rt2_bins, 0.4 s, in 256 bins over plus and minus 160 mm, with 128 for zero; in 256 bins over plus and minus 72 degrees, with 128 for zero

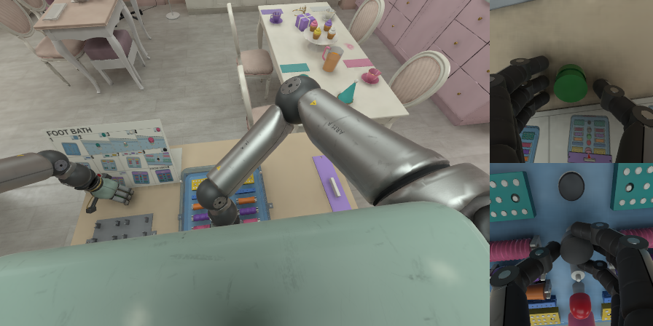R 226 47 75, -1 3 -100, 0 100 3, 33, tips 0 -20 144, 23 9 143, 0 30 148, -23 12 144. L 414 503 23, 0 0 -100, 25 97 0, 49, tips 0 34 145, 23 -32 146, 0 -33 147, -23 -33 147. Base. Camera 118 -5 779, 46 -6 -88, -12 -99 0

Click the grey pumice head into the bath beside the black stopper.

0 128 128 128 128 128 128 172 128 122 129 128 138 129 128 132 127 128 137 129 128 128 128 128 128 128 174 128 127 129 128 130 128 128 130 128 128 130 128 128 128 128
